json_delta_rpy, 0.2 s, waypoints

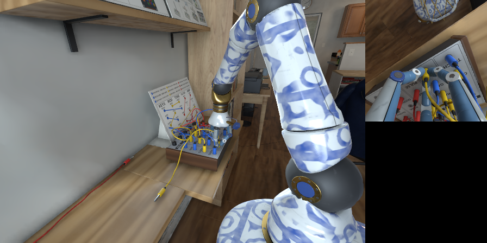R 371 -269 74, 1 0 -100, 82 57 1, 7, tips 0 -11 145, 9 6 145, -10 6 145. Base. Camera 120 356 459, 53 -76 -39, -83 -56 -4

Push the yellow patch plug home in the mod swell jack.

{"arm": {"position": {"x": 0.8, "y": -0.1, "z": -9.3}, "rotation": {"roll": 0.1, "pitch": 0.2, "yaw": 0.1}, "grip": 0.23, "thumb": {"thumb_x": 0.0, "thumb_y": 29.7, "thumb_z": -20.7}, "index": {"index_x": -33.6, "index_y": -21.0, "index_z": -32.4}, "middle": {"middle_x": 33.8, "middle_y": -20.0, "middle_z": -31.1}}, "base": {"forward": 0.1, "left": 0.0, "turn_left": 0.0}}
